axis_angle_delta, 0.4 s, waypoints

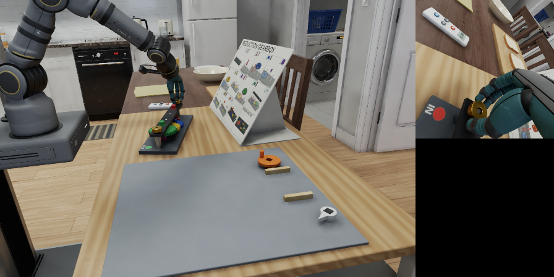R 506 118 76, 0 0 -100, 54 84 0, 23, tips 12 19 105, 21 55 106, 6 55 106. Base. Camera 443 -945 363, 15 91 -39, 98 -18 -4

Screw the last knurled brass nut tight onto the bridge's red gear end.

position: 0.0 -0.1 0.0; rotation: -0.01 0.00 -1.00 11.0; gripper: 0.5; thumb: 0.3 2.2 -0.7; index: -0.2 -0.8 -0.3; middle: -0.1 -0.7 -0.4
base: 0.0 0.1 0.0
